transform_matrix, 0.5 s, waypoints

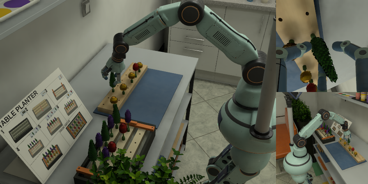R 655 33 121, 30 -18 -94, 71 -61 35, 46, tips 0 -31 146, 27 15 147, -26 16 147. Base. Camera 80 1215 981, 28 -76 -59, -94 -34 0
matrix: 0.631 0.714 0.301 0.655 0.773 -0.608 -0.180 0.033 0.055 0.347 -0.936 0.121; gripper: 0.046; thumb: 0.000 -0.031 0.146; index: 0.027 0.015 0.147; middle: -0.026 0.016 0.147
base: 0.000 0.000 0.000

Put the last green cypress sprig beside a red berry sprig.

matrix: 0.631 0.713 0.304 0.655 0.773 -0.608 -0.179 0.033 0.057 0.348 -0.936 0.120; gripper: 0.035; thumb: 0.000 -0.026 0.146; index: 0.023 0.013 0.147; middle: -0.021 0.013 0.147
